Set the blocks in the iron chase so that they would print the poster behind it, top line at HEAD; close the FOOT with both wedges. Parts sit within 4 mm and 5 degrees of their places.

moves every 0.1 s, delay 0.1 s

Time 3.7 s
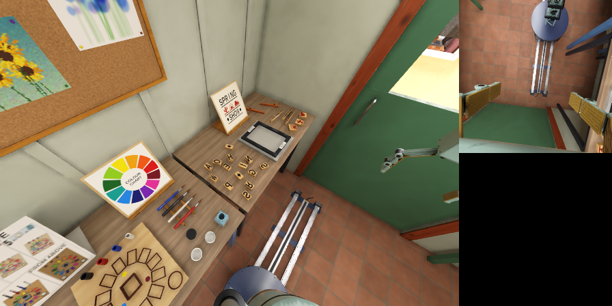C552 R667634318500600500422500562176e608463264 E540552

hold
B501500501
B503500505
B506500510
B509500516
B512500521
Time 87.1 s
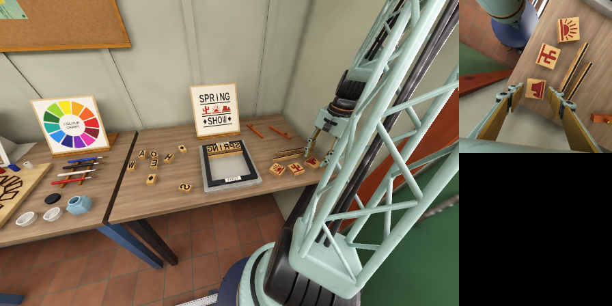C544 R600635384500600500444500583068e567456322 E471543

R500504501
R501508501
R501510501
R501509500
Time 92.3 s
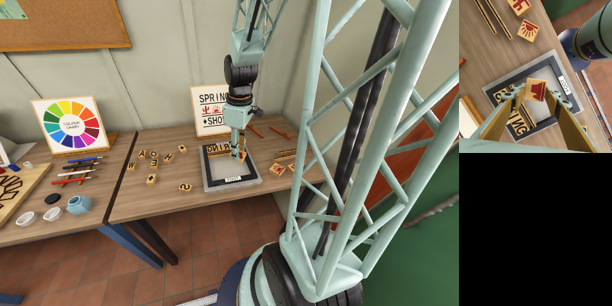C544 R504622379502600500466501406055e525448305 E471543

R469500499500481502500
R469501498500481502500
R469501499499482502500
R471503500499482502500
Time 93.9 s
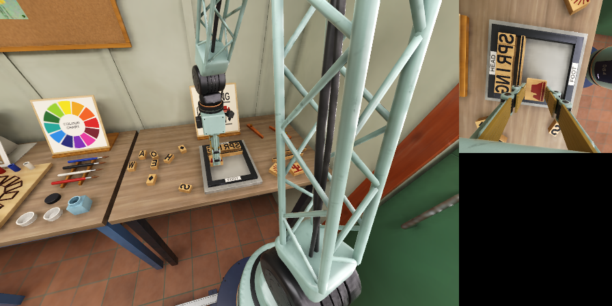C544 R479629377500600500523500403055e513451312 E471543

R499512500
R499510500
R499507500
R499505499
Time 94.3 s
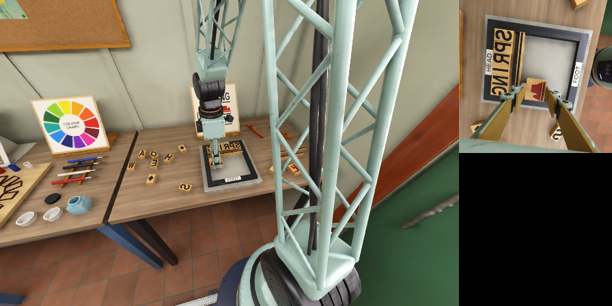C544 R479634377500600500523500403055e511453316 E471543

R500503499
R500501500
hold
R500500500
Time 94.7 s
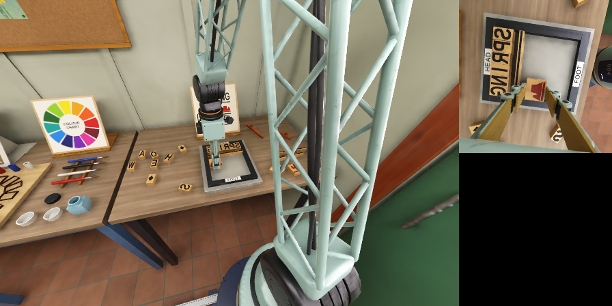C544 R479635377500600500523500403055e510454317 E471543

hold
R500500500500500500513
hold
hold
hold
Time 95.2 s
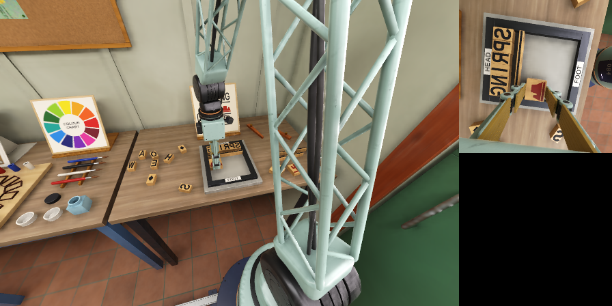C544 R479635377500600500523500403068e510454317 E471543

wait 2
R500499500
R500494500
R502488500500499500500
R513486499500497500500
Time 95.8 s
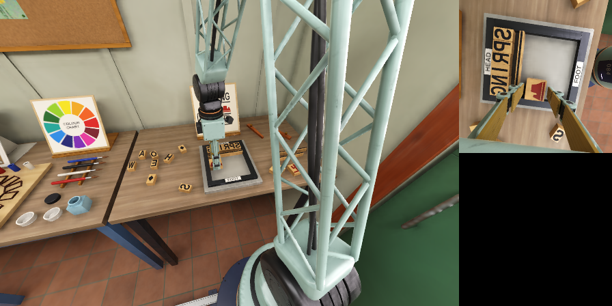C544 R479634377500600500523500403068e510453316 E471543

R525488498500494500500
R536492497500492500500
R543498497500491499500
R548500497500490499500
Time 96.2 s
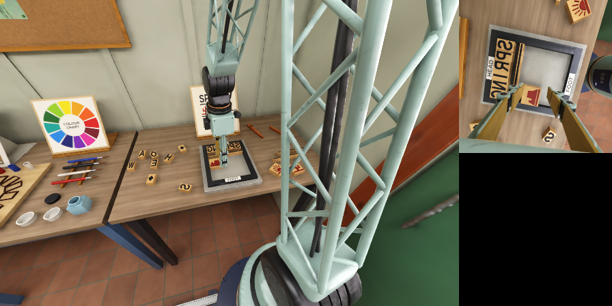C544 R488629377499600500531500405068e518450311 E471543

R548500496500490499500
R548500496500490498500
R547500496500490497500
R548501496500490497500
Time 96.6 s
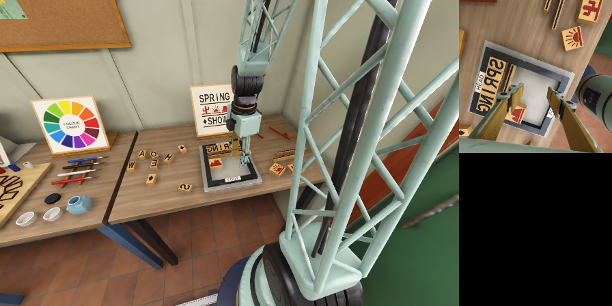C544 R509629375497600500545501411068e527449308 E471543

R548500496500491497500
R547500496500491497500
R548500496500490496500
R547501497500490496500
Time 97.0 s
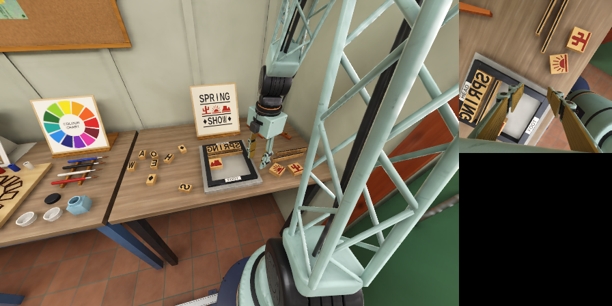C544 R530629374497600500558502419068e536448306 E471543

R545501497500490496500
R537503497500490496500
R528506497499491496500
R517510499499493497500
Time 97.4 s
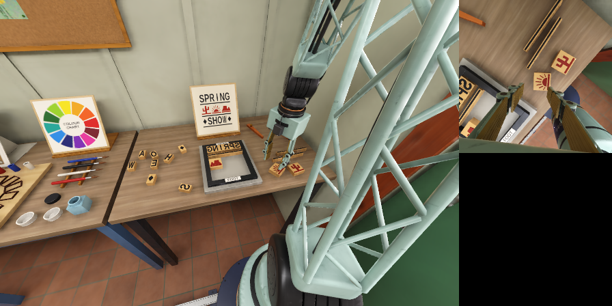C544 R549629373497600501570503429068e542448306 E471543

R508511500500495497500
R502510500500497497500
R500507500
R500504500
